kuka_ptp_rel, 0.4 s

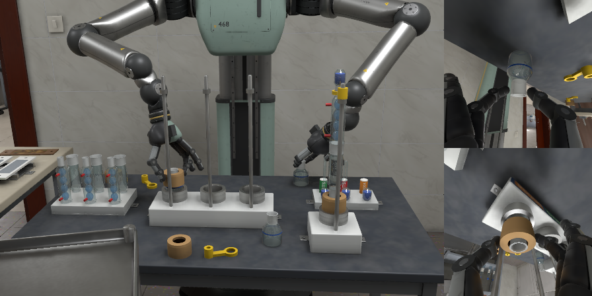R joints 65 48 -86 105 -59 -22 2, 527 -170 132, 23 23 -95, -70 72 0, 54, tips 0 -37 145, 23 78 145, 0 34 147, -23 78 145. L joints 77 55 -125 106 -45 23 -88, 277 205 80, -46 -49 -74, 72 -69 0, 29, tips 0 25 145, 23 -100 131, 0 -22 147, -23 -100 131. Torso joints 793. Base. Camera 1784 105 611, -95 -10 -31, -10 99 -3

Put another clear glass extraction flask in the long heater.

R: PTP_REL {A1 -1.24, A2 -0.50, A3 -0.48, A4 -1.50, A5 1.75, A6 -0.43, A7 -1.62}
R: GRIP(55.9)
R: SET_thumb({thumb_x 0.0, thumb_y -8.9, thumb_z 1.2})
R: SET_middle({middle_x 0.0, middle_y 12.9, middle_z 2.2})
L: PTP_REL {A1 -0.28, A2 -0.27, A3 0.00, A4 -0.44, A5 0.18, A6 0.07, A7 -0.12}
L: GRIP(7.5)
L: SET_thumb({thumb_x 0.0, thumb_y -9.3, thumb_z -2.9})
L: SET_index({index_x 0.0, index_y 2.7, index_z 1.6})
L: SET_middle({middle_x 0.0, middle_y 14.4, middle_z -4.9})
L: SET_ring({ring_x 0.0, ring_y 2.7, ring_z 1.6})
